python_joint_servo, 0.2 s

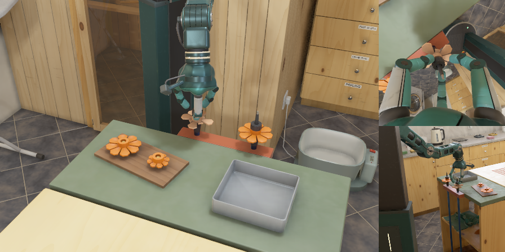R joints 45 40 49 4 -67 170, 442 -358 963, -23 17 -96, -78 56 29, 38, tips 0 -27 152, 23 13 153, -24 14 152. Torso joints 844. Base. Camera 1176 -997 1576, -63 53 -57, 64 77 1
arm.servo_j([0.781, 0.704, 0.861, 0.070, -1.169, 2.971])
arm.gripper.move(0.038)
arm.move_thumb(0.000, -0.027, 0.152)
arm.move_index(0.023, 0.013, 0.153)
arm.move_middle(-0.024, 0.014, 0.152)
torso.move(0.844)
base.move(0.000, 0.000, 0.000)

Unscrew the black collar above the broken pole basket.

arm.servo_j([0.781, 0.704, 0.863, 0.070, -1.170, 2.971])
arm.gripper.move(0.028)
arm.move_thumb(0.000, -0.022, 0.152)
arm.move_index(0.018, 0.010, 0.153)
arm.move_middle(-0.020, 0.012, 0.152)
